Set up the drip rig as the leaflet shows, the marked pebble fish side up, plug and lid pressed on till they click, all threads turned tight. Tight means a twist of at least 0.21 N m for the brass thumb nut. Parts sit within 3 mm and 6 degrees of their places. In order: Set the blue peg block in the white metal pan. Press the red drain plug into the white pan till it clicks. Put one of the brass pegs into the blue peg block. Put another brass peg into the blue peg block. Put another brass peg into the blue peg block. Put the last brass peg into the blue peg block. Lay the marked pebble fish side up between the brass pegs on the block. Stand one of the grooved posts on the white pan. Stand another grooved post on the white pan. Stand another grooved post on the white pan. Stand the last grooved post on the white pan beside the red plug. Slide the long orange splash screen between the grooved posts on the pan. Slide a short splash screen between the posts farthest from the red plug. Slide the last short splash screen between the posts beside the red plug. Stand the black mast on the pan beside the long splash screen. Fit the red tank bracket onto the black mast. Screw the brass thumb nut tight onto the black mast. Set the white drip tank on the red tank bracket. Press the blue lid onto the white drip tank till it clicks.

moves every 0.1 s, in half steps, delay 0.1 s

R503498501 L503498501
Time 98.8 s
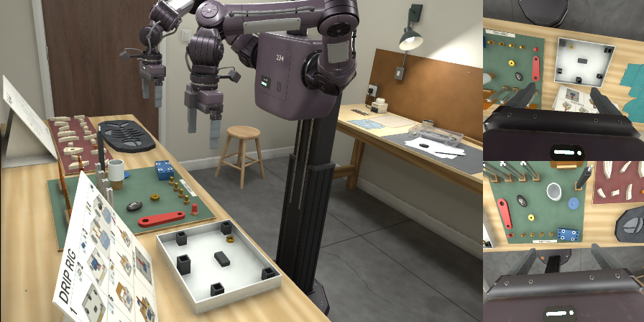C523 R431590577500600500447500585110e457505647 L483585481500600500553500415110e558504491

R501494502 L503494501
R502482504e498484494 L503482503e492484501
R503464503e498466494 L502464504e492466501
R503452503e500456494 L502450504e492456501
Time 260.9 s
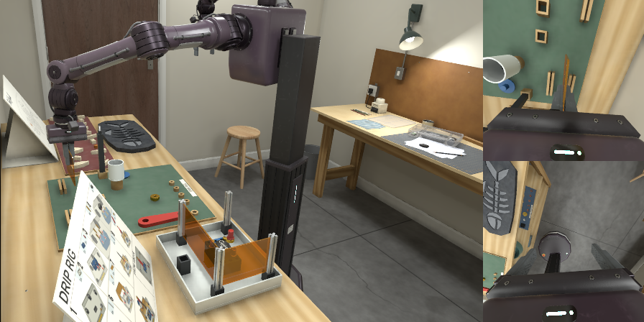C523 R460569741500600500557500582110e535485744 L377635538500600499419499442002e444531536

L592476461502464499500
L590476462502464499500e572456459
L590476460500464500500
L590476460500464500500
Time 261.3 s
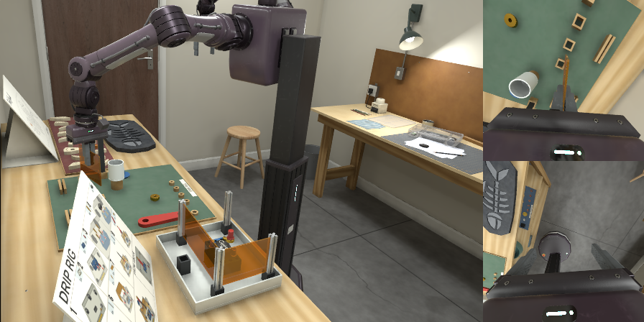C523 R460569741500600500558500582110e535484744 L396630529499600500438499422002e460520527

L593478459500464500500
L591478459500464500500
L591476458500464500500
L589476458502464499500e575478492
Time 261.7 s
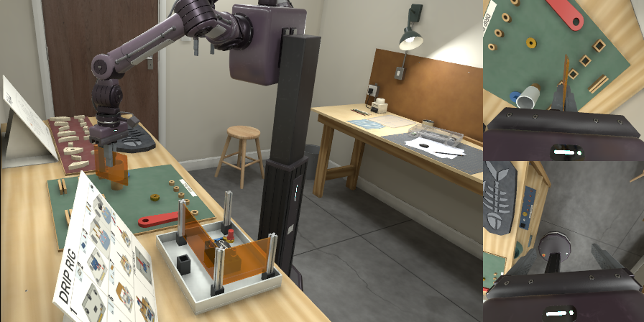C523 R460569741500600500558500582110e535485744 L416625520499600499462499407002e478512523

L590476460502464499500e581480496
L591476459500464500500
L591476459500464500500
L590478460500464500500
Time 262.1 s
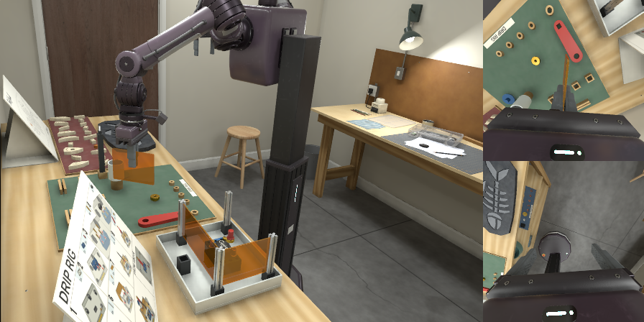C523 R460569741500600500557500582110e534485744 L436620511499600500489500401002e496507523

L590478460499464498500
L588478461499464498500
L578480463500468500500e516440528
L566484470500474500500e464404537
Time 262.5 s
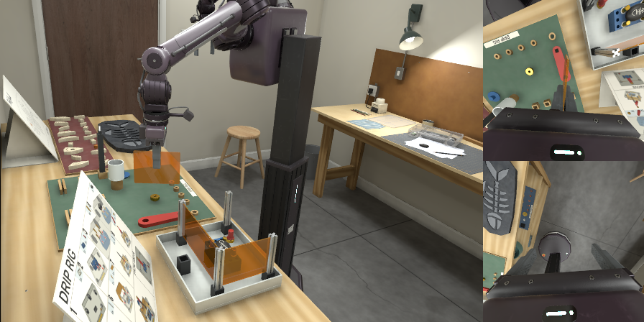C523 R461569741500600500557500582110e534485744 L454616503500600500516500401002e507499528

L563484474500476500500e444406541
L571480468500470500500e445426540
L586476462500466500500e455444536
L593476459501470502500e468464527
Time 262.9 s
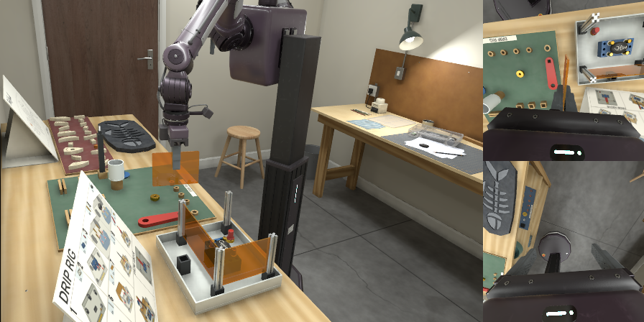C523 R460569741500600500557500582110e534485744 L469612496501600500538499407002e495482537

L592480457501476502500e479482513
L578494463500486500500e481496501
L556508474498494501500e477508492
L529516488e476512490
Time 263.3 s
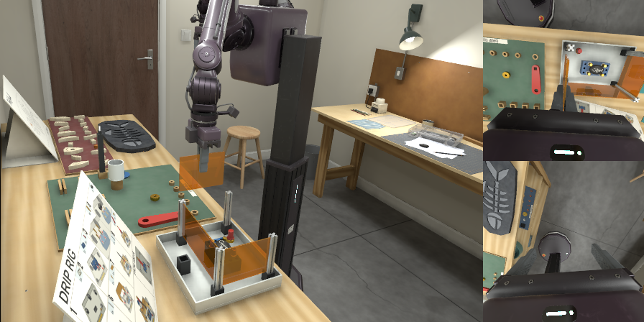C523 R461569741500600500558500582110e534485744 L486611488500600500549500413002e491481538

L511516495e483512490
L504510500
hold
hold
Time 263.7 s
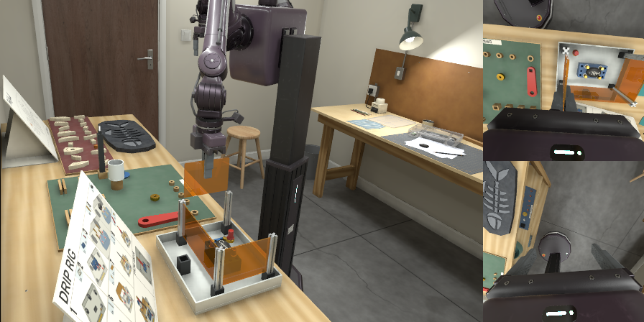C523 R460569741500600500557500582110e534485744 L487613487500600499549499413002e489482536

hold
L503500501
hold
L500502500
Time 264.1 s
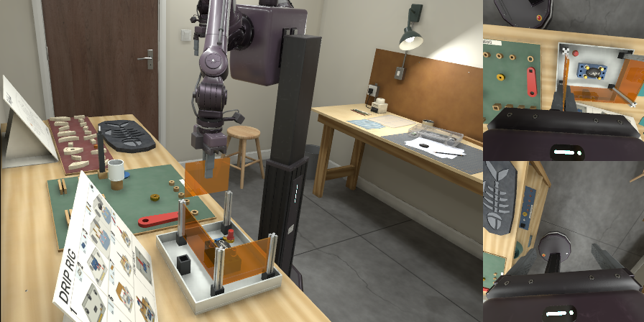C523 R460569741500600500558500582110e534485744 L487613487500600499549499413002e489482536

hold
L502500499
hold
hold
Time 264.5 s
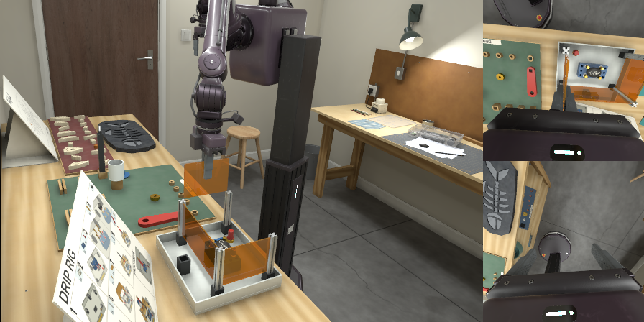C523 R460569741500600500557500582110e534485744 L487614487500600499549499413002e489483536

hold
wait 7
L504496500
hold
hold
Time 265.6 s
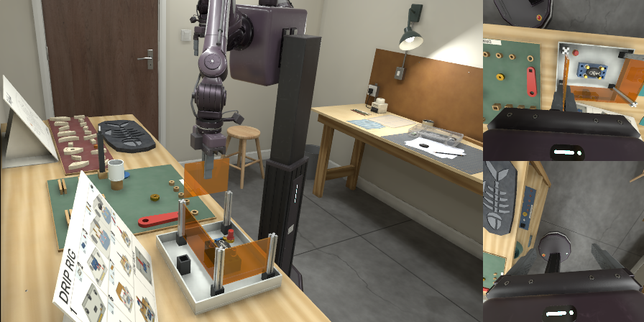C523 R460569741500600500557500582110e534485744 L487613487500600499549499413002e489482536

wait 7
L503500503e488502498
L504504505e482504499
L505504502e482506499
L503506501e488506497
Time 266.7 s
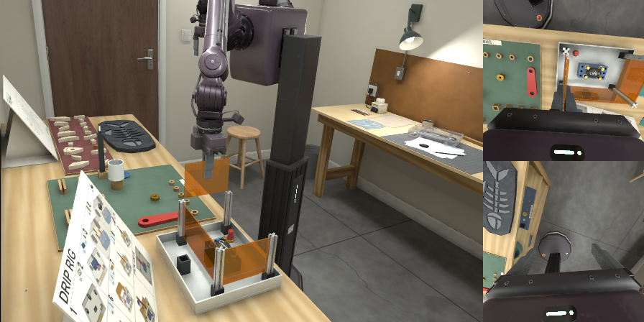C523 R460569741500600500558500582110e534485744 L487614487500600499549499413002e486483536

L503508501
L503510501
L504510498
L504506498
